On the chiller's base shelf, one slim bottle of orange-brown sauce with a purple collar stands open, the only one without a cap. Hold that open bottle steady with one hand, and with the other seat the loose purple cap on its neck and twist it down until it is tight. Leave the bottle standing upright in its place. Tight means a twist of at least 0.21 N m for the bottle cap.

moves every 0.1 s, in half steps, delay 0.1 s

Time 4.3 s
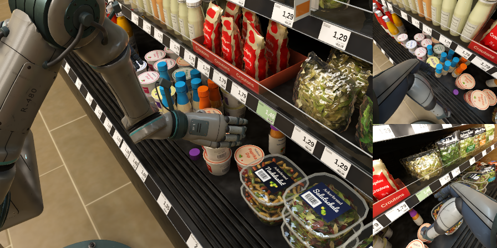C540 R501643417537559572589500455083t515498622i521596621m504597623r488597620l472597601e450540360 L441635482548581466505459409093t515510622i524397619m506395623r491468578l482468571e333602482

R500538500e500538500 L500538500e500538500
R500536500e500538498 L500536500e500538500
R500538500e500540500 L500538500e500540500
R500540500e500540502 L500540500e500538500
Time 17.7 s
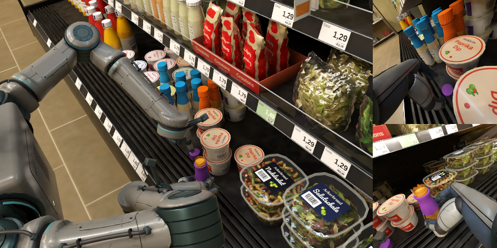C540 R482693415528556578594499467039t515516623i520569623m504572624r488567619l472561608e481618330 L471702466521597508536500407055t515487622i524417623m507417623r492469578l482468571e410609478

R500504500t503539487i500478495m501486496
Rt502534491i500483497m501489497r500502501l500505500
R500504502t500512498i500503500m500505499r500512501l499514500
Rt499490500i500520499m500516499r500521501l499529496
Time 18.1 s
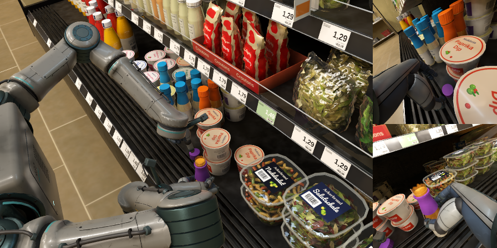C540 R482693415528556578594499467040t516516623i521571624m504573624r488570620l472566608e481618330 L471702466521597508536500407055t515487622i524417623m507417623r492469578l482468571e410609478

Rt499485499i499521498r500519501l499526495
Rt499482499i500521497m500517499r500516499
Rt500490499i500509498m500509499l501508497
Rt500498500i500502500r500505499
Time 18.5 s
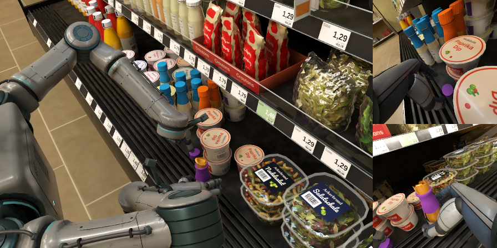C540 R482694416528556578594499467077t515501622i521594622m504593623r487592620l471592603e481618330 L471702466521597508536500407055t515487622i524417623m507417623r492469578l482468571e410609478

hold
R505504505510498498500 L505510497
R509510512521498493500 L513524495
R512514516527500492500 L516534497
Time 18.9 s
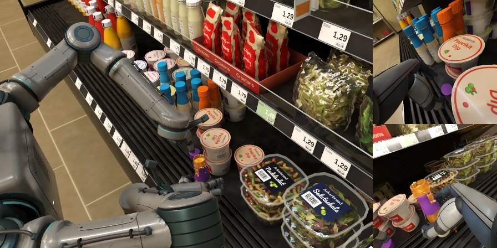C540 R483694417529549582595499468076t515502622i521593622m504594623r487594619l472593603e481621331 L472704465521597508536500407056t515487622i524417623m507417623r492469578l482468571e412611477

R510514518531498491500 L513538501
R508514519531498491500 L509536504
R508514517527498492500 L509532504
R504508511515498495500 L507526503
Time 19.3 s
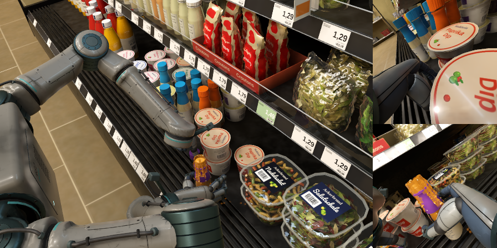C540 R486697421530528591595500469076t515502622i521593622m504594623r487594619l472593603e480629334 L474712466521597508536500407056t515488622i524417623m507417623r492469578l482468571e415616476

L505522503
L502514502
hold
L500500500
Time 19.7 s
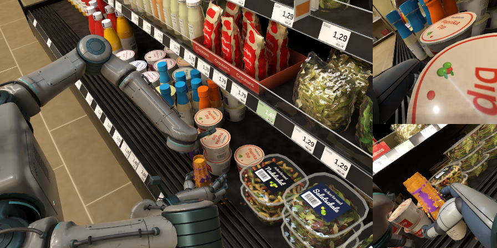C540 R486697422530526592595500469076t515502622i521593622m504594623r487594619l472593603e480629335 L475716466521597508536500407056t515488622i524417623m507417623r492469578l482468571e416618475

Rt500503500i500497501m500496500r500496500l500497501 Lt500497500i500502500m500504500
Rt500505500i500495501m500495500r500495500l500496502 Lt500489500i500511500m500512500
Ri500495501m500495500r500494500 Lm500512500
Ri500495500m500495500r500495500 Lt500491500i500510500m500511500
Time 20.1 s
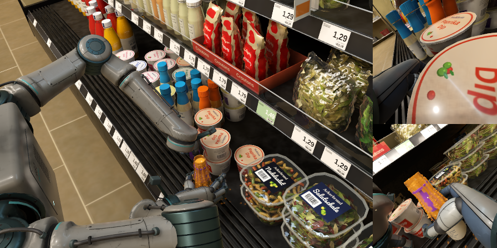C540 R486697422530526592595500469068t515506622i521588623m504589623r487589619l472590604e480629335 L475715466521597508536500407039t515480622i524425623m507427623r492469578l482468571e416618475

Rt500502500i500496500m500495500r500495500l501497501 Li500507500
Rt500502500i500496500m500495500r500495500l501496501 Lt500502500i500506500m500501500
Rt500503500i500495500m500495500r500495500l500496501 Lt500498499i500505499m499505498r500500498l501500499
Rt500503500i500494500m500495500r500495500l500497501 Lt501484495i499510498m499511496r500501496l501500497
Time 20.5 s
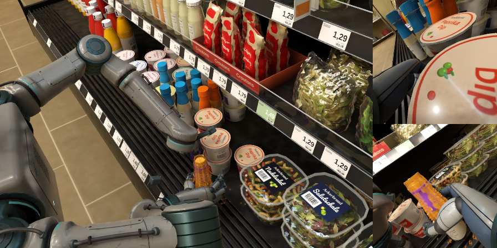C540 R486697422530526592595500469059t515509622i521583623m504583623r488583619l472586605e480629335 L475715466521597508536500407033t515479622i524432623m507431623r492469578l482468570e416618475

Rt500504500i500495500m500495500r500495500l500499500 Lt502482495i499508498m499511496l502501496
R500502500502500500500t500504500i500495500m500495500r500495500 Lm500509497r500501496l502501496
Rt500504500i500495500m500495500r500495500l500498501 Lt502482494i499508498r500501496l502500496
R500500500t500504500i500495500m500495500r500495500l500501500 Lt501480494i499510498m500512496r500501496l501501496
